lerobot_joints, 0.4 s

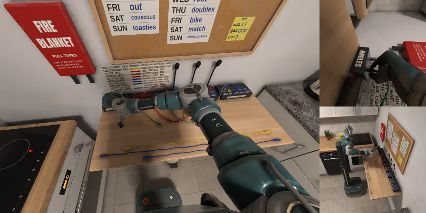R joints 74 3 -108 74 -3 -33 38, 642 220 985, 80 0 -60, 12 98 16, 1, tips 11 36 124, 16 61 127, 6 45 63, -10 43 56, -22 42 51. Torso joints 817. Base. Head -7 52. Camera 129 -10 1532, 61 -7 -79, -12 -99 0
{"j1.pos": 74.4, "j2.pos": 3.5, "j3.pos": -107.8, "j4.pos": 74.3, "j5.pos": -3.1, "j6.pos": -32.9, "j7.pos": 37.6, "grip.pos": 1, "thumb_x.pos": 10.5, "thumb_y.pos": 36.3, "thumb_z.pos": 123.7, "index_x.pos": 16.1, "index_y.pos": 60.7, "index_z.pos": 126.6, "middle_x.pos": 6.3, "middle_y.pos": 44.8, "middle_z.pos": 63.0, "ring_x.pos": -9.9, "ring_y.pos": 43.2, "ring_z.pos": 56.3, "little_x.pos": -22.0, "little_y.pos": 42.1, "little_z.pos": 51.0, "t1.pos": 817.4, "forward.pos": 0.0, "left.pos": 0.0, "turn_left.pos": 0.0, "pan.pos": -6.9, "tilt.pos": 51.6}

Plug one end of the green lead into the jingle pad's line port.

{"j1.pos": 74.4, "j2.pos": 3.5, "j3.pos": -107.8, "j4.pos": 74.3, "j5.pos": -3.1, "j6.pos": -33.0, "j7.pos": 37.6, "grip.pos": 8, "thumb_x.pos": 13.5, "thumb_y.pos": 31.7, "thumb_z.pos": 124.6, "index_x.pos": 16.1, "index_y.pos": 63.6, "index_z.pos": 125.6, "middle_x.pos": 6.3, "middle_y.pos": 43.8, "middle_z.pos": 67.3, "ring_x.pos": -9.8, "ring_y.pos": 42.1, "ring_z.pos": 60.5, "little_x.pos": -22.1, "little_y.pos": 41.0, "little_z.pos": 55.1, "t1.pos": 817.4, "forward.pos": 0.0, "left.pos": 0.1, "turn_left.pos": 0.0, "pan.pos": -6.9, "tilt.pos": 51.6}
